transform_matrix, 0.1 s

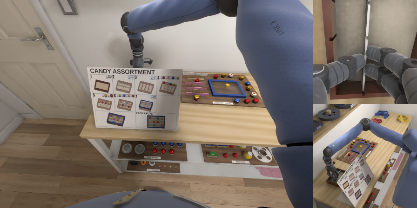R 780 192 37, -13 0 -99, -99 -9 13, 0, tips 0 -10 175, 15 9 177, -15 9 177. Base. Camera 135 8 553, 66 8 -75, 11 -99 0
matrix: 0.090 -0.988 -0.127 0.780 -0.996 -0.090 -0.003 0.192 -0.008 0.127 -0.992 0.037; gripper: 0.000; thumb: 0.000 -0.010 0.175; index: 0.015 0.009 0.177; middle: -0.015 0.009 0.177
base: 0.000 0.000 0.000

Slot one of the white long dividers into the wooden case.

matrix: 0.090 -0.988 -0.127 0.780 -0.996 -0.090 -0.003 0.192 -0.009 0.126 -0.992 0.036; thumb: 0.000 0.007 0.167; index: 0.015 -0.006 0.171; middle: -0.015 -0.005 0.171
